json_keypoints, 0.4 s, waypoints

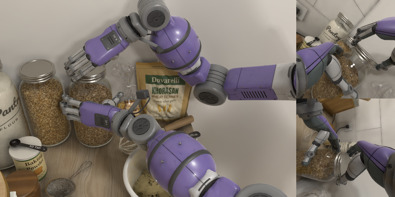R 599 -393 1154, 43 -50 -75, 77 64 1, 88, tips 15 -2 125, 21 101 125, 4 102 125, -13 101 121. L 600 -371 1081, 9 -97 -22, -100 -8 -5, 96, tips 15 27 114, 21 -120 115, 4 -121 116, -13 -122 112. Camera 557 304 1583, -12 -78 -61, -99 14 2
{"right": {"points": [548.1, -333.2, 1244.9, 558.0, -428.0, 1154.1, 640.7, -358.5, 1154.8], "thumb": [14.8, -1.7, 124.8], "index": [20.9, 101.0, 125.2], "middle": [4.2, 101.7, 125.5], "ring": [-12.6, 100.8, 121.1]}, "left": {"points": [589.2, -254.5, 1106.9, 542.5, -375.9, 1077.7, 658.0, -366.3, 1083.3], "thumb": [15.1, 26.9, 114.3], "index": [21.2, -120.5, 115.3], "middle": [3.9, -120.9, 116.2], "ring": [-12.5, -121.6, 112.5]}}

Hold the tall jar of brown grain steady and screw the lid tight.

{"right": {"points": [549.2, -332.4, 1241.5, 561.2, -424.7, 1150.8, 638.3, -361.4, 1151.5], "thumb": [15.3, 7.7, 125.0], "index": [20.9, 93.4, 126.4], "middle": [4.2, 98.4, 125.4], "ring": [-12.6, 94.7, 121.1]}, "left": {"points": [588.9, -253.8, 1108.0, 543.1, -375.1, 1078.1, 657.2, -365.4, 1084.2], "thumb": [14.9, 27.6, 113.7], "index": [21.0, -120.1, 115.1], "middle": [3.9, -121.3, 116.2], "ring": [-12.6, -121.6, 112.5]}}
